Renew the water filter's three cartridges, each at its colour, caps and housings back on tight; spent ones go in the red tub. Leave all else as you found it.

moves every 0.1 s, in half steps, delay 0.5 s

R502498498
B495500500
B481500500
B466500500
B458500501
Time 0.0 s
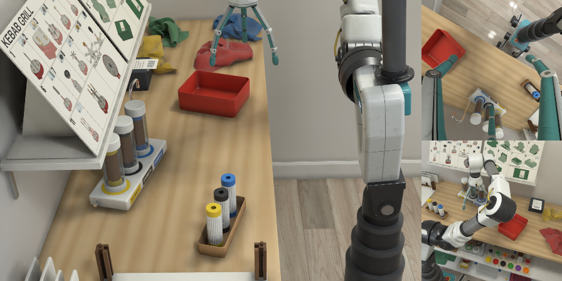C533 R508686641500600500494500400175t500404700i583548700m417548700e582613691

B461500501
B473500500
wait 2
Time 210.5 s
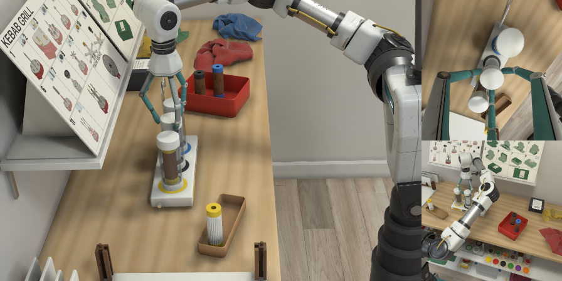C533 R457715606500600500598500480052t500468699i528516699m472517699e525647665

R502498498500638500500e506478487
R502498498500638500500
R502496498500632502500
R502496498500594500500
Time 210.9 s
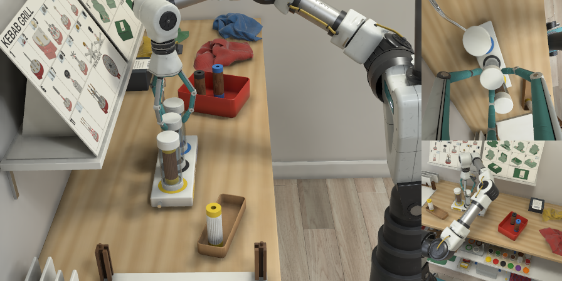C533 R457715606500600500554500416052t500468699i528516699m472516699e526643664

R502496498500552500500
hold
hold
hold
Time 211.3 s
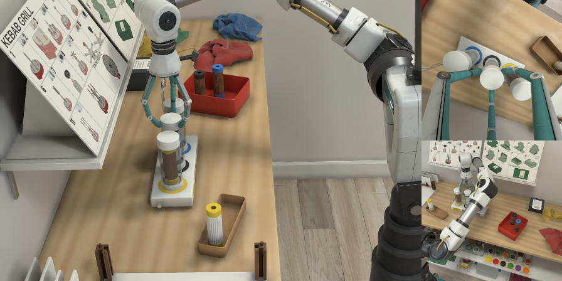C533 R457715606500600500477500403052t500468699i528516699m472516699e527639662

hold
hold
R502496498500498500500t500510498i486494497m514492497
R502496498500496500500t500503499i495498499m505497499
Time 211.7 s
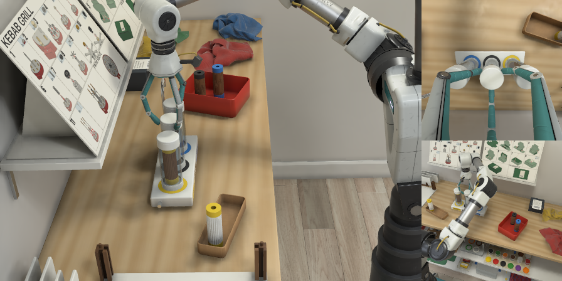C533 R457715606500600500448500415052t500468699i528516699m472516699e528637661

R502496498500486500500t500499500i501500500m499500500
R502498498500470500500t500499500i501500500m499501500
R502498498500436500500t500499500i502501500m499501500
R504498497500404500500t500498500i502501500m499502500
R502498498500380502500m499501500
R502498498500370502500
R504498497502366500500m499501500e491522507
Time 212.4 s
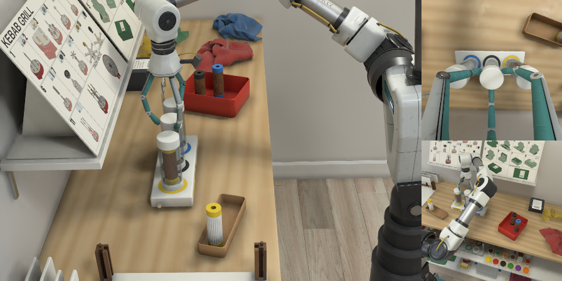C533 R457715606500600500450500413055t500466699i529517699m471516700e528637661

R504498497502366500500
R502498498502366500500t500499500
R502498498500366500500
R502498498500366500500
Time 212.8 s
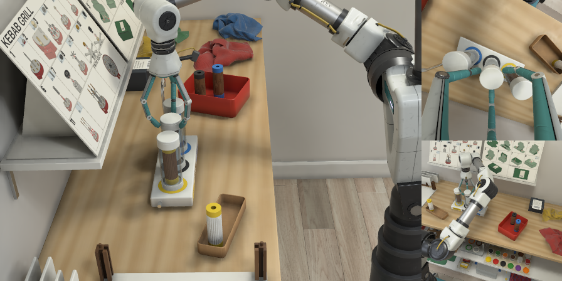C533 R457715606500600500495500400059t500464699i531518699m469518700e527640663

R504498497500366500500e493518505
R504496497500366500500
R504496497500364500500
R502498498500364500500
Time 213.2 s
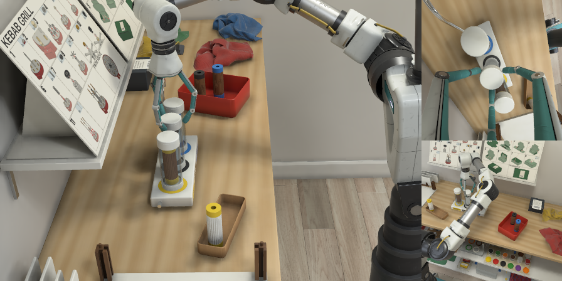C533 R458715606500600500566500425060t500464699i531518699m468518700e526643664

R502498498500366502500
R502498498500366502500
R504498497500366500500
R502498498502366500500e496514503
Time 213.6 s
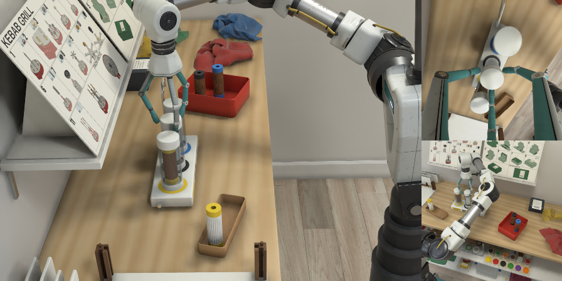C533 R457715606500600500600500493060t500463699i531518699m468518700e525646665

R502498498502366500500
R502496498500366500500
R504496497500366500500
R502498498500366500500
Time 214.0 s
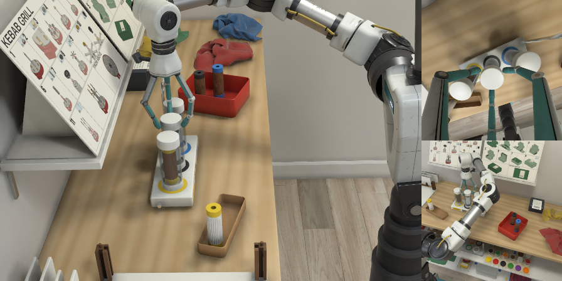C533 R457715606500600500576500565060t500463699i531518699m468518700e524650666

R502498498500366500500
R502498498500366500500e494516501
R502498498500372500500
R502498498500408500500
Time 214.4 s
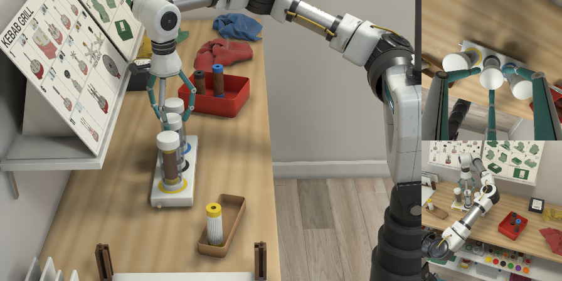C533 R457715606500600500508500600060t500463699i531518699m468518700e523652666

hold
hold
hold
R504498497
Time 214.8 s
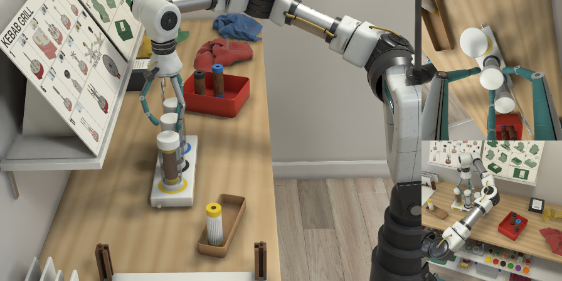C533 R457715606500600500436500576060t500463699i531518699m468518700e522655667

hold
Rt500504500i496498500m504497500
hold
R502496498502506500500t500504500i496498500m505497500
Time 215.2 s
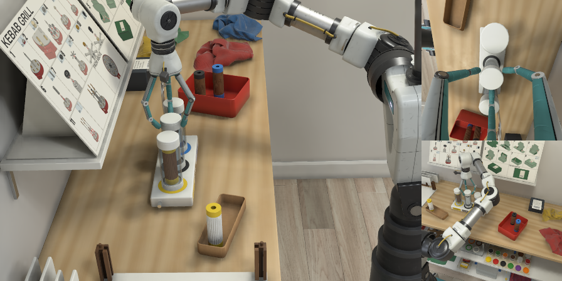C533 R457715606500600500411500545060t500463699i531518699m468518700e521656667

R502496498502514500500t500500501i499499500m502499499
R502498498500532500500t500509498i487493497m513493496
R502498498500554502500t500519495i475487493m524485492
R504498497500582502500t500525493i467483489m532480489e505494503
R502496498500608502500t500524493
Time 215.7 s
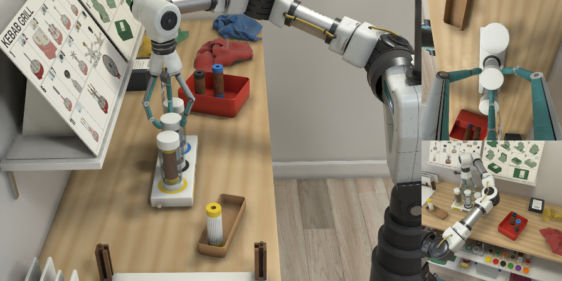C533 R457715606500600500411500545055t500466699i529517699m470517700e521656667

R502496498500626500500
R502496498500634500500e506484497
R502496498500638500500
R502496498500640500500
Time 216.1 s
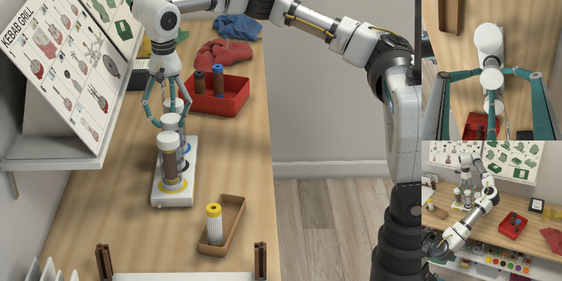C533 R457715606500600500422500563052t500468699i528515699m472517699e521656667

R504498499500640500500
R504498499500638500500
R504496497500638502500i467484489
R504496497500638502500e505482495
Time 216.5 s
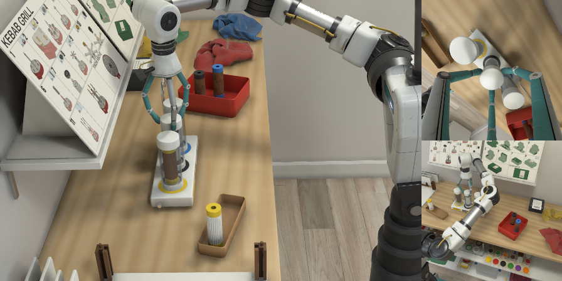C533 R457715606500600500482500598051t500469698i528515699m472516699e522654666

R504496497500640502500
R504496497500640500500
R504498497498640500500
R504498497498638500500
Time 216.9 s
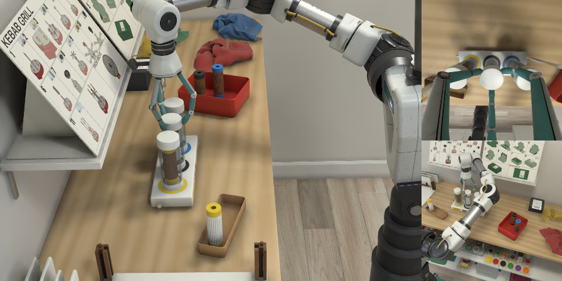C533 R457715606500600500559500581051t500469698i528515699m472516699e523651666

R504496497500638502500e505482493
R504496497500638500500
R503496495500638500500i467485489
R502496498500638500500
